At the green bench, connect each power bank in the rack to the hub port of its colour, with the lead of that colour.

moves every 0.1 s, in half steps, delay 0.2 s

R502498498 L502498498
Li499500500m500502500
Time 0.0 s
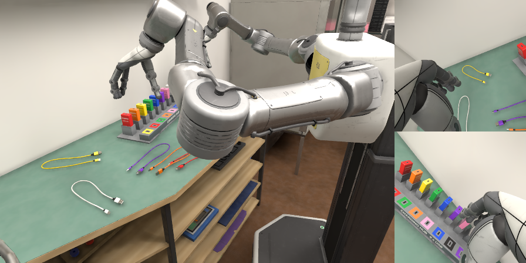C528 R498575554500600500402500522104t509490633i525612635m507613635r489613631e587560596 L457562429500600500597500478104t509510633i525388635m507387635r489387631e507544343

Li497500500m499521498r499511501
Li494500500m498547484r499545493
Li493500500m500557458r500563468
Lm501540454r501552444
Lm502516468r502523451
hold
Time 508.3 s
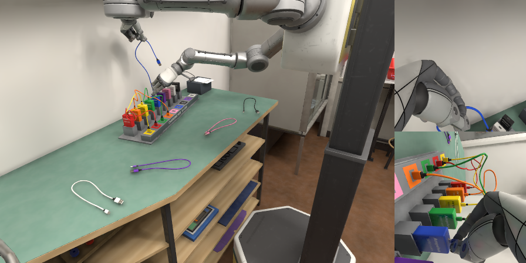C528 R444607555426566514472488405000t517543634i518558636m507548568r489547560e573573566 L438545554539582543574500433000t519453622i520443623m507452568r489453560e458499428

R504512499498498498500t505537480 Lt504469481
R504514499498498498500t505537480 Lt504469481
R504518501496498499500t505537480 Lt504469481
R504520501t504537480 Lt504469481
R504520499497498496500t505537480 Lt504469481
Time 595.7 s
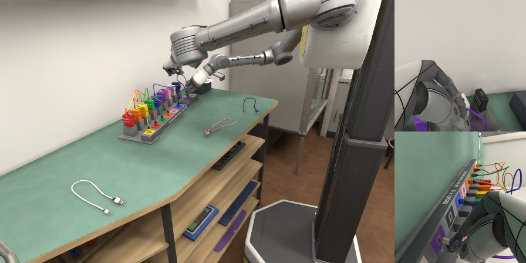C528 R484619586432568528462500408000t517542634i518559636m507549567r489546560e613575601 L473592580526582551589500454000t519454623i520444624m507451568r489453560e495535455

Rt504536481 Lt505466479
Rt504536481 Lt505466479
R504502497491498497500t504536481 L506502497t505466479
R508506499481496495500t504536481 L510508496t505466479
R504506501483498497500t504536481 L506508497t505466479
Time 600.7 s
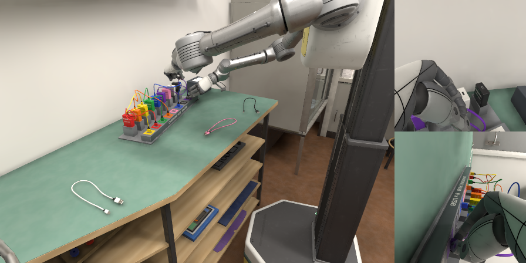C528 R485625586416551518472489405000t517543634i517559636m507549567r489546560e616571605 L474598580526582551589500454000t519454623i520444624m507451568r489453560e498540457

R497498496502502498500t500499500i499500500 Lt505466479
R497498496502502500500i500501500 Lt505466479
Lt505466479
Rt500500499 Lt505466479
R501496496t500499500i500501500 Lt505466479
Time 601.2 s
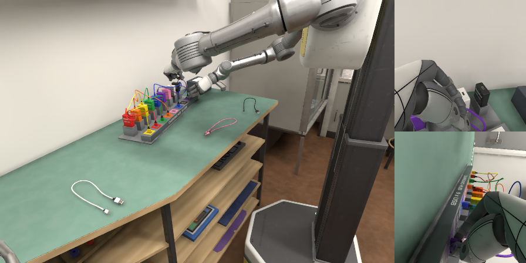C528 R485625586417552520471491405000t517541634i517562636m507549567r489546560e616571606 L473599580526582551589500454000t519454623i520444624m507451568r489453560e498540456

Rt499495500i499505499m500500502r500499502 Lt505466479
Rt498490500i498510498r500499505 Lt505466479
Ri499508499m500499507r500499506 Lt505466479
Rt499496500i499504500m500499504r500499506 Lt505466479
Ri500500501m500499507r500499505 Lt505466479
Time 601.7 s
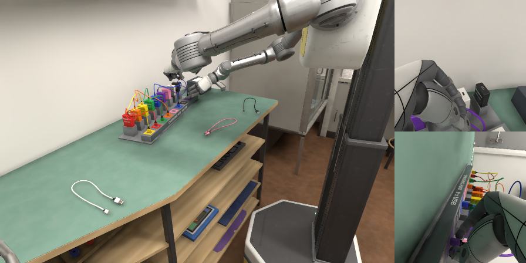C528 R485625586417552520471491405009t516533634i516568635m507548569r489545564e616571606 L473598580526582551589500454000t519454623i520444624m507451568r489453560e498540456

Rt500501501m499500506r500499504 Lt505466479
Rm499500506r500499503 Lt505466479
Rm500500502 Lt505466479
Rm500500502 Lt505466479
Rm500500501 Lt505466479
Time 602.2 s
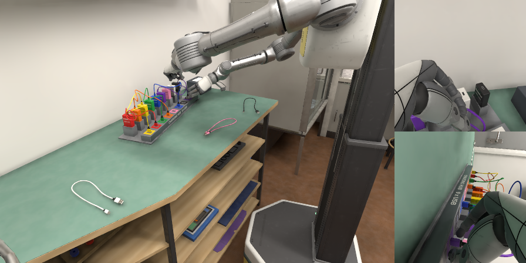C528 R485625586417552520471491405011t515531634i516570636m507547579r489544570e616571605 L473599580526582551589500454000t519454623i520444624m507451568r489453560e498540456

Lt505466479
Lt505466479
L503498495t505466479
L505496495t505466479
Lt505466479
Lt505466479
Lt505466479
Lt505466479
R503496495 Lt505466479
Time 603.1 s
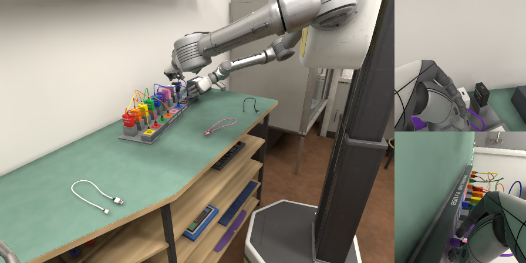C528 R485625586417552520471491405010t515532635i516570636m507547580r489543571e616571605 L474598580526582551589500454000t519454623i520444624m507451568r489453560e498541456

R509490494 Lt505466479
R517482493 Lt505466479
R529472489 Lt505466479
R537462490500502498500 Lt505466479
R536452496501504496500 Lt505466479
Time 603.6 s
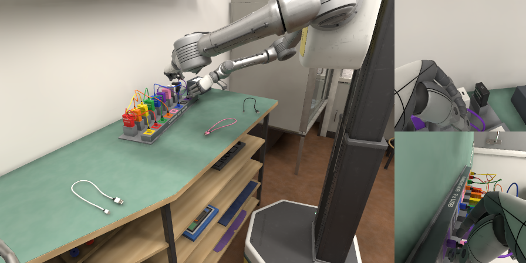C528 R487623585417552520471491405010t515532635i516570636m507547580r489543571e618571606 L474598580526582551589500454000t519454623i520444624m507451568r489453560e498541456

R532442507503508493500 Lt505466479
R526432522502514489500 Lt505466479
R521426531502518486500 Lt505466479
R520426533504518485500 Lt505466479
R517436530504516485500e497492509 Lt505466479
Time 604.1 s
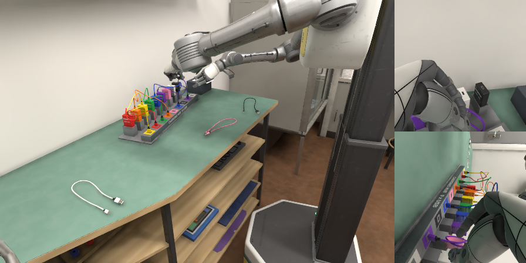C528 R496610587422556526464494407010t515532635i516570636m507547580r489543571e629573604 L474598580526582551589500454000t519454623i520444624m507451568r489453560e498541456

R514452522502512489500e493492509 Lt505466479
R508468513501506494500e493492507 Lt505466479
R503484506e493494505 Lt505466479
R502494498500502500500e494498501 Lt505466479
Re496500501 Lt505466479
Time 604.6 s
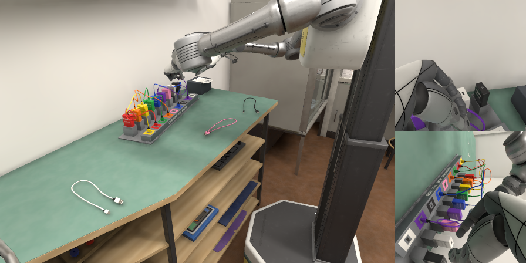C528 R500595596433564536453500412010t515532635i516570636m507547580r489543571e631571606 L474598580526582551589500454000t519454623i520444624m507451568r489453560e498541456

Lt505466479
Lt505466479
Lt504469482i506527478
Lt501485491i502513489m500501504r500502503
Lt497511499i498487499m500502508r500503507
Lt496526501i497473501m500501507r500501507
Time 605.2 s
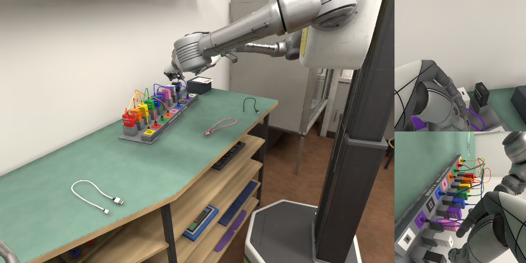C528 R500595596433564537452500412010t515532635i516570636m507547580r489543571e631570606 L474598580526582551589500454000t519455623i520445624m507451568r489453560e498541456

Lt495530502i495470502m500500507r500502507
Lt497520501i497482501m500500506r500501505
Li499495500
Lt500501500i500501500
L501496496t500501502i500499502
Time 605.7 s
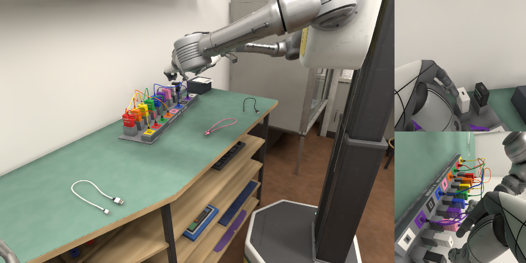C528 R500595596433564537452500412010t515532635i516570636m507547580r489543571e631570606 L474598580526582551589500454032t514482623i516416625m507453579r489457570e498541456

L498488490t500502503i500498503
L495474483e486476490
L490460477
L490448473
L490434473
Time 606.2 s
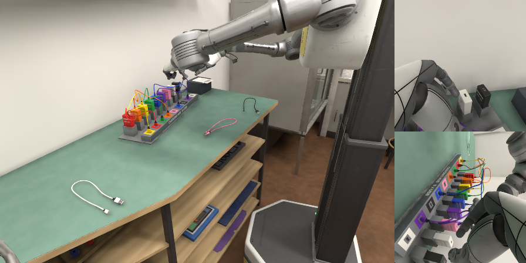C528 R500595596433564537452500412010t515532635i516570636m507547580r489543571e631570606 L473595578526582551589500454036t513485626i516414628m507453581r489457571e496538454

L492428477
L495440483e484452488
L496456488
L499478492
hold
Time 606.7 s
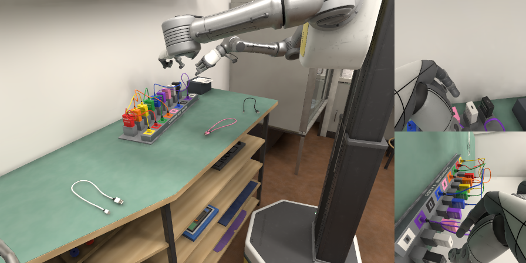C528 R500595596433564537452500412010t515532635i516570636m507547580r489543571e631570606 L470579573526582551589500454036t513485626i516414628m507453581r489457571e490527447

hold
L502498498
hold
Lt501497497i500502498
L504500499499504504500t501494496i500505496
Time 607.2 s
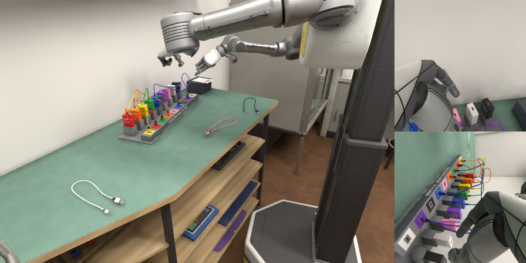C528 R500595596433564537452500412010t515532635i516570636m507547580r489543571e631570606 L470577572526582551589500454036t513485626i516414628m507453581r489457571e490525446

L504504501495510509500t502491497i501508497
L505508503494516513500t502491498i501509498
L505512505491520518500i501510499
L505514507489524522500i501510500
L505514507489524522500t501497500i501505500
